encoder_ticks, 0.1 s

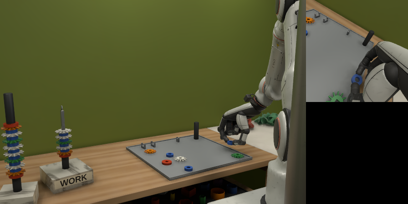R joints 39 24 112 48 45 -100, 570 -220 38, -2 21 -98, 99 11 0, 11, tips 24 41 154, 25 86 156, 9 61 93, -14 58 83, -30 58 75. Torso joints 460. Base. Camera -384 588 448, 89 -42 -19, -43 -90 -1
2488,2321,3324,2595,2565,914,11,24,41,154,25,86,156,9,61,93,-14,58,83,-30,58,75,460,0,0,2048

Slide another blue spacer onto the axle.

2488,2320,3320,2587,2569,921,0,24,47,153,26,80,154,9,64,89,-15,60,80,-30,59,73,460,0,0,2048
